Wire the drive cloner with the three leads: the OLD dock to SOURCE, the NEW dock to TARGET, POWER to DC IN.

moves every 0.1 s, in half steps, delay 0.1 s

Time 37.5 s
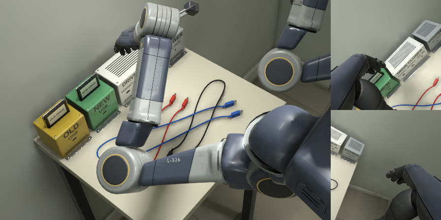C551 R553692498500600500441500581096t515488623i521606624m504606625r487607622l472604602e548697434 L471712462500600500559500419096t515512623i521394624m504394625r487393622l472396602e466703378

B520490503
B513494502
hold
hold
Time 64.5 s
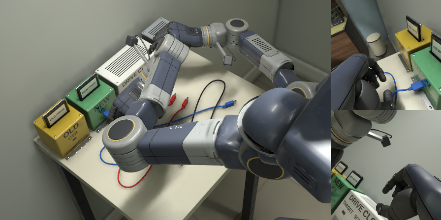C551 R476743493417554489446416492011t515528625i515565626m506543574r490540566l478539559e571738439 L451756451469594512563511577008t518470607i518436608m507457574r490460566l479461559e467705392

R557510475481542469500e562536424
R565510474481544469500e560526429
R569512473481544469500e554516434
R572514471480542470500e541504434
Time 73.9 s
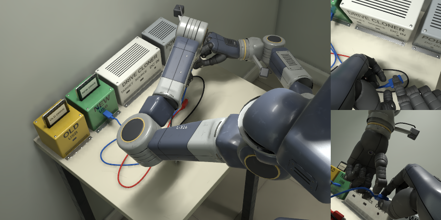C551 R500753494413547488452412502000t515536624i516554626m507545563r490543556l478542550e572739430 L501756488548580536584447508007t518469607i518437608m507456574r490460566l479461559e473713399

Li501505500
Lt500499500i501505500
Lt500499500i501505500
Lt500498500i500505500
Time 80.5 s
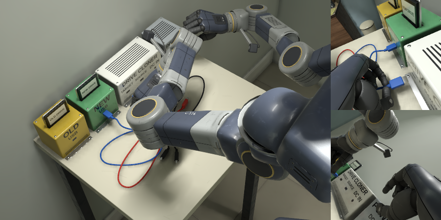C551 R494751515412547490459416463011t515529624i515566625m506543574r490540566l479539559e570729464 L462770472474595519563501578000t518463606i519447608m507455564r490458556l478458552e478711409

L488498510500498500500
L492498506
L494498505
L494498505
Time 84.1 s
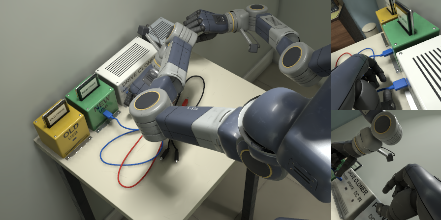C551 R494751515412547490460416463011t515529624i515566625m506543574r490540566l479539559e570729464 L460767474473595516561504579007t518469606i518437608m506456574r490460566l479461559e479709412

L526456481
L526456478
L524464482e490486495
L518476487e492482499
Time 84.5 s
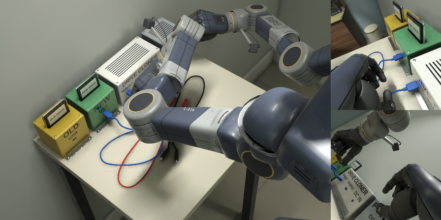C551 R494751515412547490460416463011t515529624i515566625m506543574r490540566l479539559e571729464 L465758470473595517561504579007t518469606i518437608m506456574r490460566l479461559e476705410

L509488492e496488501
hold
hold
hold
hold
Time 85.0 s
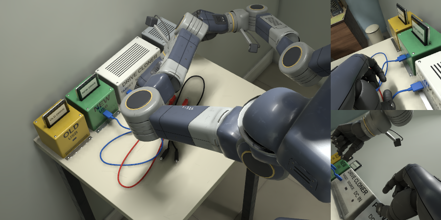C551 R494751515412547490460416463011t515529624i515566625m506543574r490540566l479539559e571729464 L466756469473595516561504579007t518469606i518437608m506456574r490460566l479461559e475704410

R502498496500500494500 L494498490t500502500i500498500
R499496493501500486500 L485498479
R497496487504500473500 L472500464
R494496484503502463500 L462500451
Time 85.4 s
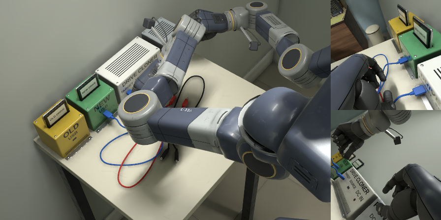C551 R494751514416553490453420463011t515529624i515566625m506543574r490540566l479539559e570729462 L464756466473595516561504579010t518471606i518435608m506456574r490460566l479461559e474704407

R492494478504506455500 L449498436e467494433
R491496471506510448500 L437498425e464490420
R489498465505514446500e481500456 L433498420e469492416
R486500459500518448500 L436498424e477492417
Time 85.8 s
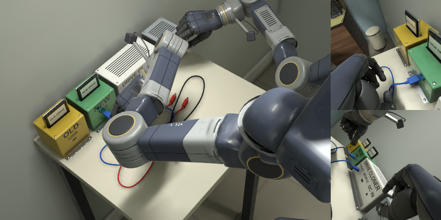C551 R493752508444583497423447465011t515529624i515566625m506543574r490540566l479539559e566731451 L450756450473595516561504579010t518471606i518435608m506456574r490460566l479461559e466703388

R485502455498520452500 L442498431e484490425
R487506453498524457500 L450498438e490492435
R487510451495532460500 L462498451e494494450
R486512446493540461500 L473498465e497496466
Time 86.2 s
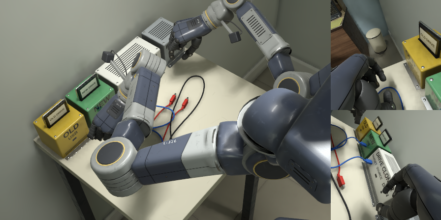C551 R490754498475597503405476482011t515529624i515566625m506543574r490540566l479539559e564730441 L438756436473595516561504579010t518471606i518435608m506456574r490460566l479461559e463702373

R486516446493546467500 L483498477e499498480
R487518451492548475500 L491498486e498496488
R491522458493552482500 L498498494
R493524464494552490500
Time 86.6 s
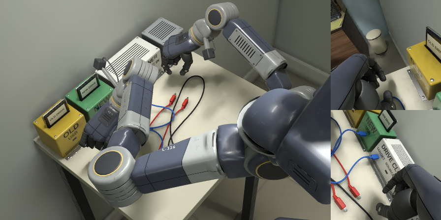C551 R488758488496600502402496519011t515529624i515566625m506543574r490540566l479539559e564732430 L435756433473595516561504579010t518471606i518435608m506456574r490460566l479461559e463701370

R495522473495544494500
R499522480497532497500
R500518487499520498500 L503498500
R501514492499510498500
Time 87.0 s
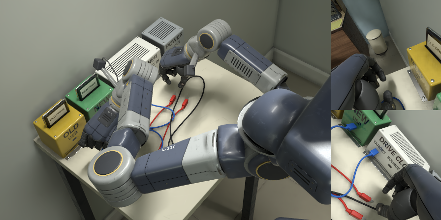C551 R487763483499600500409499542011t515529624i515566625m506543574r490540566l479539559e566733424 L435756433473595516561504579010t518471606i518435608m506456574r490460566l479461559e463701370

R502506496500504500500
hold
R503498500500500500500
hold
R502500499
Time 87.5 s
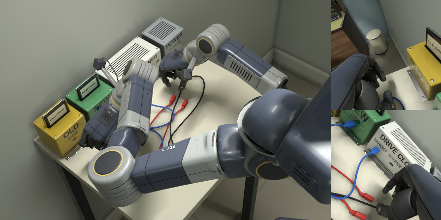C551 R487764482500600500410500544011t515529624i515566625m506543574r490540566l479539559e567734423 L435756433473595516561504579010t518471606i518435608m506456574r490460566l479461559e463701370

R500506494
R499514490
R497522487
R496526485
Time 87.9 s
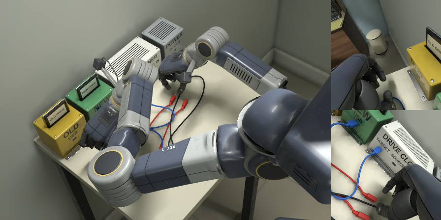C551 R486767481500600500410500544011t515529624i515566625m506543574r490540566l479539559e568734423 L435756433473595516561504579010t518471606i518435608m506456574r490460566l479461559e463701370

R497526487
R501522492
R502514496
R502510499
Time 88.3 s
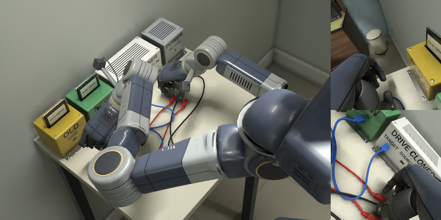C551 R485772479500600500410500544011t515529624i515566625m506543574r490540566l479539559e570736422 L435756433473595516561504579010t518471606i518435608m506456574r490460566l479461559e463701370

hold
hold
Rt500504500i500496500
Rt500505500i500495500
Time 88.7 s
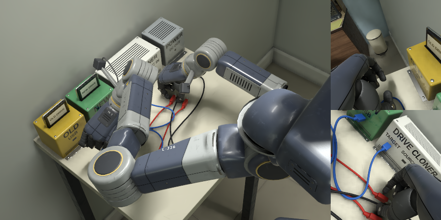C551 R485773479500600500410500544010t515529624i515565625m506543574r490540566l479539559e570736423 L435756433473595516561504579010t518471606i518435608m506456574r490460566l479461559e463701370

Rt500505500i500495500
Rt500505500i501495500
Rt500504500i501495500
Rt500505500i501495500
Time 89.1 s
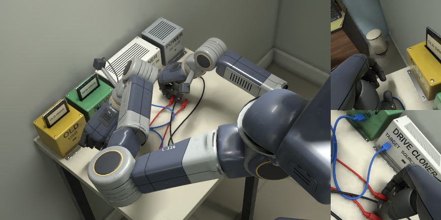C551 R485773479500600500410500544001t515535624i516559626m506543574r490540566l479539559e570736423 L435756433473595516561504579010t518471606i518435608m506456574r490460566l479461559e463701370

Rt500505500i501495500
Rt500504499i500496499
Rt500510497i501489497m500500498r500500498l500500498
Rt501515494i502484494m501500497r500500497
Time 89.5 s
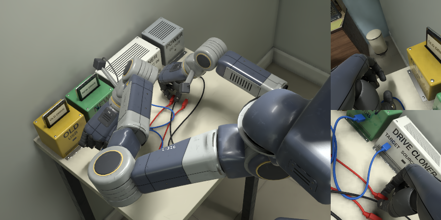C551 R485773479500600500410500544000t515537625i516557626m506543574r490540566l479539559e570736423 L435756433473595516561504579010t518471606i518435608m506456574r490460566l479461559e463701370

Rt502516495l501500497
R503498500m500500497r500500497
R503494500m500500497r500500497l501501497
R503486500m500500497r500500497e489490496
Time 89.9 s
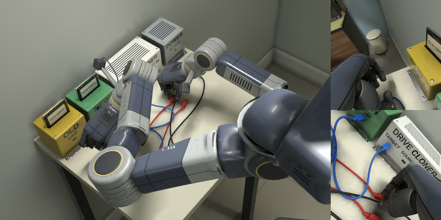C551 R485773479500600500410500544000t515537625i516556626m506543570r490540562l479539556e570736423 L435756433473595516561504579010t518471606i518435608m506456574r490460566l479461559e463701370

R503476500m500500497r500500497l500500498
R503466497m500500497r500500497l500500498
R502460499
R503466500m500500497r500501498l500501498
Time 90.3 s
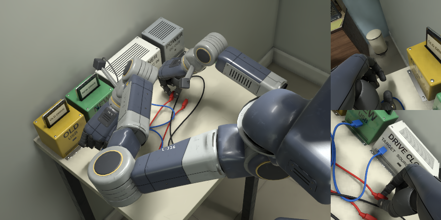C551 R485767479500600500410500544000t515538625i516556626m506544566r490540559l479540553e568734422 L435756433473595516561504579010t518471606i518435608m506456574r490460566l479461559e463701370

R503478500499500498500
hold
R503496500m500501498r499501499l500501499
hold
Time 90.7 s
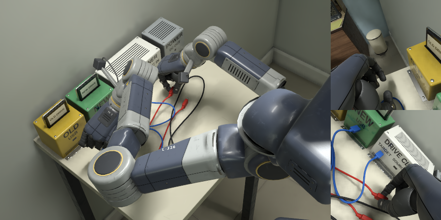C551 R485763479501600500410501544000t515538625i516556626m507544564r490541557l479541552e567733422 L435756433473595516561504579010t518471606i518435608m506456574r490460566l479461559e463701370

hold
Rr500501499
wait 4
R506496500504500507500t502521492i504479491r500501500 L504496502505502496500t500499500i500501500
R507492502504498515500t503525489i505475488 L511496507509506489500
R513484502508494525500t503526489i505474488 L526492515519510479500
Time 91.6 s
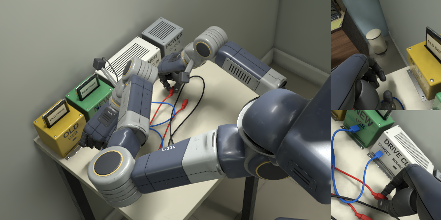C551 R485763479497600501410497544000t515538625i516556626m507545563r490543556l478542551e569735421 L435756433475595519562501578010t518471606i518436608m506456574r490460566l479461559e463701368

R518478506510490533500 L542488528525514471500
R527472514512482539500 L562484542529518466500e507516481
R532466523511472541500 L579482556530518461500e508518494
R536466527508464538500 L587482566530518464500e508522506
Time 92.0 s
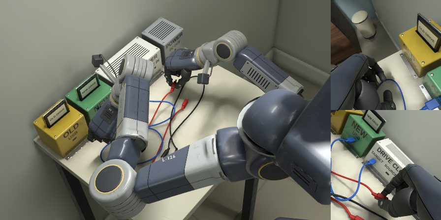C551 R488758481472596507410471533000t515538625i516556626m507545563r490543556l478542551e581744422 L447754441500593538567472569009t518470606i518436608m506456574r490460566l479461559e464705364

R534470529504460533500 L589482569527516467500e507526518
R530474527501456526500 L592484569525516468500e509530526
R525474523498450520500 L594484568527514470500e512530529
R522476520497446515500 L594486568527514470500e514532530
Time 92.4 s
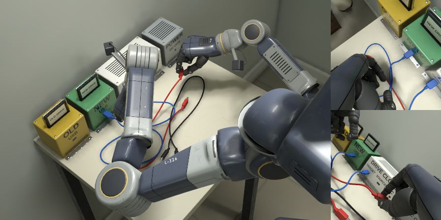C551 R494752487453588500412453508000t515538625i516556626m507545563r490543556l478542551e583746429 L465750455524582552565446554009t518470606i518436608m506456574r490460566l479461559e466709368

R518480519499446511500 L592488566525516468500e517534530
R514486514498450507500 L586492561525516468500e519536526
R512490511498458504500 L576496553524514472500e520536520
R508494506500470503500 L562500542519510479500e518530519
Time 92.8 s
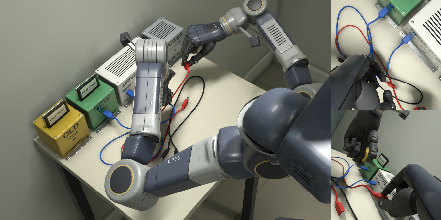C551 R497748490449583479420445476000t515538625i516556626m507545563r490543556l478542551e574740444 L485747470548562562554423535009t518470606i518436608m506456574r490460566l479461559e469716374

R505496503500482500500 L547502531513506484500e516522516
L534502519508504491500
R502498499500498500500 L521500509505502496500
L511500504
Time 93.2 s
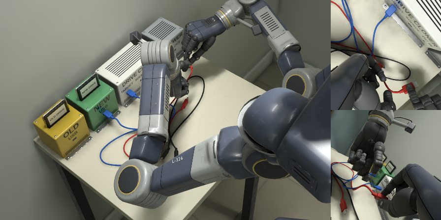C551 R498748491452583471425444464000t515538625i516556626m507545563r490543556l478542551e572736451 L496747478558549565545414524009t518470606i518436608m506456574r490460566l479461559e472721377

hold
hold
hold
hold
L502500506
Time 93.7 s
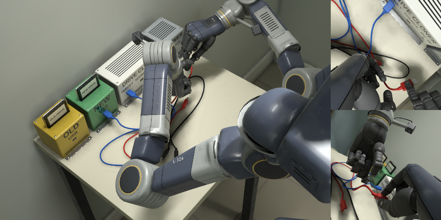C551 R498748491452583471425444464000t515538625i516556626m507545563r490543556l478542551e572735451 L497747478559548565545414523009t518470606i518436608m506456574r490460566l479461559e473722377

L507504515502498499500
L512508524
L516510528502496499500
L518510524
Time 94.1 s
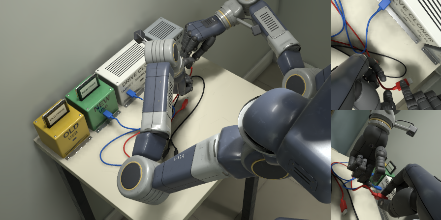C551 R498748491452583471425444464000t515538625i516556626m507545563r490543556l478542551e572735451 L499749483558546567544413523009t518470606i518436608m506456574r490460566l479461559e474723381

L519510516
L513508510
L510504505
hold
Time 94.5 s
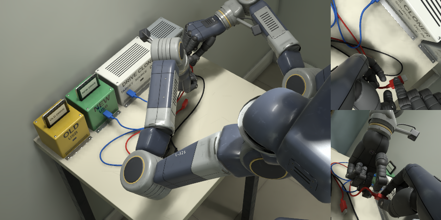C551 R498748491452583471425444464000t514538625i516556626m507545563r490543556l478542551e572735451 L501751486558546567543413523009t518470606i518436608m506456574r490460566l479461559e475723383

L503500500
Lt500496500i500504500
Li500505500
Rt506525489 Lt500496500i500505500
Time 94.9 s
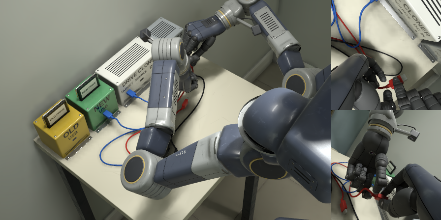C551 R498748491452583471425444464000t514538625i516556626m507545563r490543556l478542551e572735451 L501751486558546567543413523005t518468606i518439608m506456574r490460566l479461559e475723384

Li501505500
Lt500498500i501505500
Lt500498500i501505500
Lt500497500i500505500
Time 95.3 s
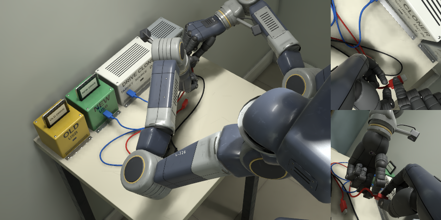C551 R498748491452583471425444464000t514538624i516556626m507545563r490543556l478542551e572735451 L501751486558546567543413523000t518465606i519445608m506456574r490460566l479461559e475723383

Lt500497500i500505499
Lt500497500i500500499
L504498499t500500499i500502499
Lt500497498i501505498m500500498r500500498l500500498
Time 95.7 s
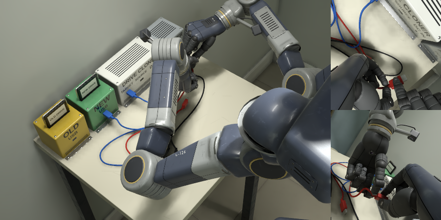C551 R498748491452583471425444464000t514538624i516556626m507545563r490543556l478542551e572735451 L501751486558546567543413523000t518463607i519446608m506456574r490460566l479461559e475723383

Li501506498m500500497r500500497l501500497
Lt500496498i501506497m500500497
L503498500m500500497r500500497l501499497
Li501506497m500500497r500500497
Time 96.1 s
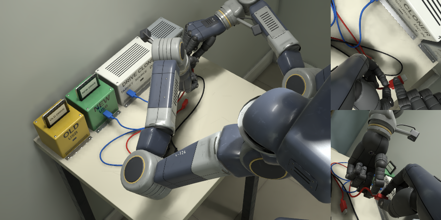C551 R498747491452583471425444464000t514538624i516556626m507545563r490543556l478542551e572735451 L501751486558546567543413523000t518463606i519447608m506456571r490460563l479461557e475723383

Lm500500497l500500498
Lt500495498m500500497r500500497l500500498
Lt500496498i501505497m500500497l500500498
Lm500500497r500499498l500499498
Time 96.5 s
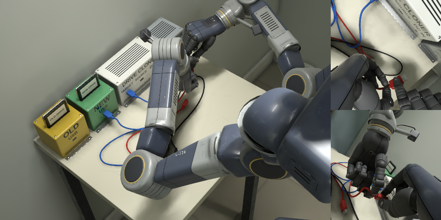C551 R498747491452583471425444464000t514538624i516556626m507545563r490543556l478542551e572735451 L501751486558546567543413523000t518463607i519448608m507456567r490460559l479460553e475723384

Li501504497l500499499
Lt500499498i500501498m500500501r500500501l500500501
Lt500504500i499494499m500501505r500502503
Lt500507501i499489500m500500504r500501506l500501505
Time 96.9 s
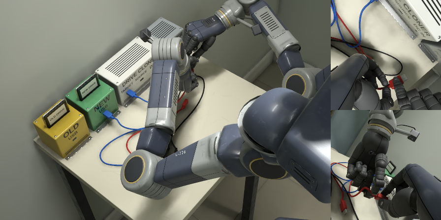C551 R498747491452583471425444464000t514538624i516556626m507545563r490543556l478542551e572735451 L501751486558546567543413523000t518464606i519446607m507456567r490460560l479460554e475723384

Li499489500l500501504
Lt500504500m500500502
Li500498500m500500505r500500502l500500502
Lr500500502
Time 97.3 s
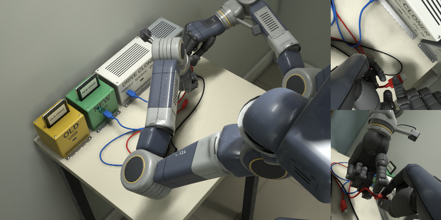C551 R498748491452583471425444464000t514538624i516556626m507545563r490543556l478542551e572735451 L502751486558546567543413523009t517470607i518435608m507456571r490460565l478461558e475723384

Ll501500502
hold
Rt507525489 Lm499500500
hold
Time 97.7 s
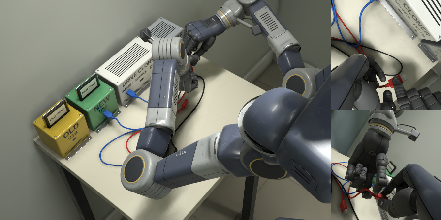C551 R498748491452583471425444464000t515538624i516556626m507545563r490543556l478542551e572735451 L502751486558546567543413523009t517470606i518436608m507456574r490460566l479461560e475723384

hold
hold
L504500499503496500500
L506500500506494500500m500500501
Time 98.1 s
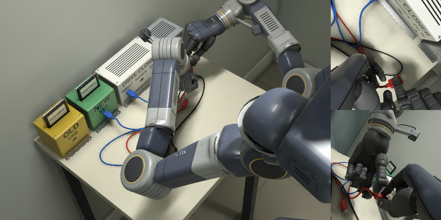C551 R498748491452583471425444464000t515538625i516556626m507545563r490543556l478542551e572735451 L502751486557546568543413523009t517470606i518436608m506457574r490460566l479461560e475724383

L506500500506494500500
L504502499503494500500e499502496
hold
L503500500
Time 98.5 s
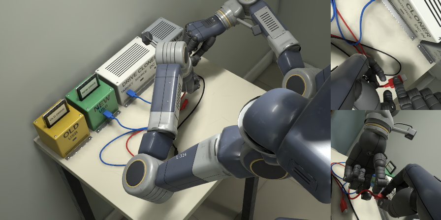C551 R498748491452583471425444464000t515538625i516556626m507545563r490543556l478542551e572736451 L502751486554544571542412522009t517470606i518436608m506457575r490460566l479461560e475725382

Lm501500500
L503498500t500495500i500505500
hold
Li500505500
Li501505500m499500500
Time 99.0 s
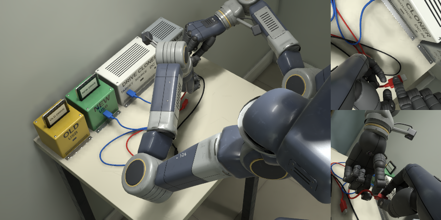C551 R498748491452583471425444464000t515538625i516556626m507545563r490543556l478542551e571736451 L502751487554544571542412522003t517466606i518440608m507457574r490460566l479461560e475725382

Lt500499500i501505500
Lt500499500i501505500
Lt500498500i500505500
Lt500497500i499500500
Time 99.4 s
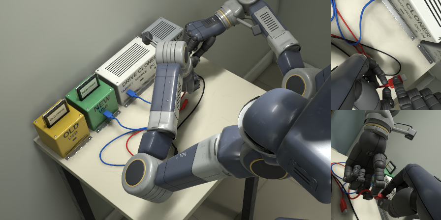C551 R498748491452583471425444464000t515538625i516556626m507545563r490543556l478542551e571736451 L502751487554544571542412522000t517465606i519444608m506457574r490460566l479461560e475725382

Lt500501500i500501499
Lt501498499i501504498m500499500r500499499l500500499
Lt500496497i501507497m500500497r500500497l500500497
hold
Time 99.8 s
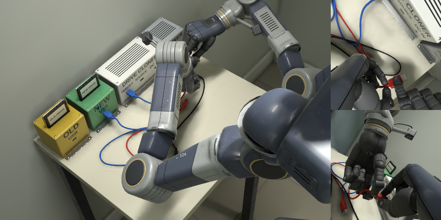C551 R498748491452583471425444464000t515538625i516556626m507545563r490543556l478542551e571736451 L502751487554544571542412522000t518464606i519446608m506457574r490460566l479461559e475725382

Lt500496498m500500497r500500497l501500497
Lm500500497r500500497l501499497
Lm500500497r500500497
Lm500500497r500500497l500500498
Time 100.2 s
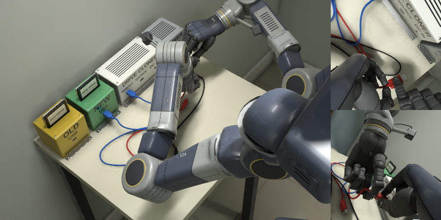C551 R498747491452583471425444464000t515538625i516556626m507545563r490543556l478542551e571736451 L502751487554544571542412522000t518464606i519447608m506457570r491460562l479460555e475725382

Lm500500497r500500497l500500498
hold
Lt500495498m500500497r499499498l500499498
Rt503513496i502486495
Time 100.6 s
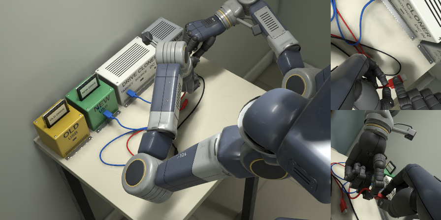C551 R498748491452583471425444464000t515538625i516556626m507545563r490543556l478542551e571736451 L502751487554544571542412522000t518464606i519447608m506457566r491460559l479460553e475725382

Rt501500500i500499500
Rt500498500i500501500 Lm500499498r500499499l500499499
Rt500498500i500503500
Rt501497499i500504499
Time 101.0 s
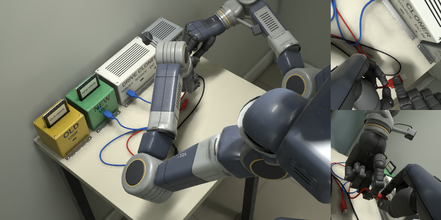C551 R498748491452583471425444464000t515536625i516557626m507545563r490543556l478542551e571736451 L502751487554544571542412522000t518464606i519447608m506456564r490459558l479459552e475725382

Rt500493499i499508499m500500502r500499502l500499501 Lm500499499r500499499
Rt500493500m500497504r500498504l500499503
Rm500499507r500499503l500499503
Rm500500504r500499506l501498506
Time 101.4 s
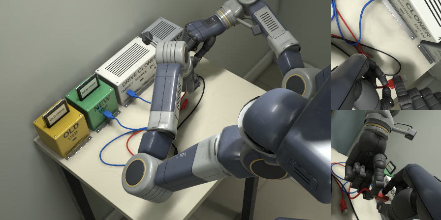C551 R498748491452583471425444464009t515530624i516564625m507544565r490542558l478541552e571736451 L502751487555544571542412522000t518464606i519447608m506455563r490458557l478458551e475725382

Rm500500503l500500503
R506496500m500500502r500499505l500500503
R507490502i500499500r500500502l500500502
R512480505m500500502r500500502l501499503
